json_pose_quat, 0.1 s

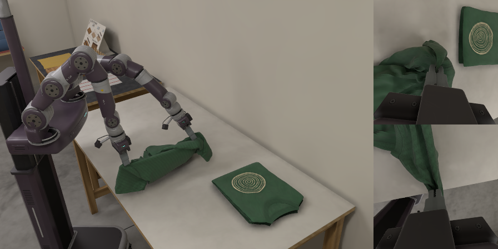R 383 -155 183, 12 1 -99, 58 -81 6, 3. L 671 65 172, 48 -6 -88, 35 -90 25, 5. Base. Camera 803 -1479 1137, -9 86 -50, 100 7 -6
{"right": {"position": [0.383, -0.155, 0.183], "rotation": [0.011, 0.950, 0.307, 0.059], "gripper": 0.003}, "left": {"position": [0.671, 0.065, 0.172], "rotation": [0.083, 0.946, 0.206, 0.236], "gripper": 0.005}, "base": [0.000, 0.000, 0.000]}

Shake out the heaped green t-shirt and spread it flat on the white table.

{"right": {"position": [0.383, -0.155, 0.184], "rotation": [0.009, 0.950, 0.307, 0.058], "gripper": 0.005}, "left": {"position": [0.672, 0.065, 0.172], "rotation": [0.083, 0.946, 0.206, 0.237], "gripper": 0.006}}
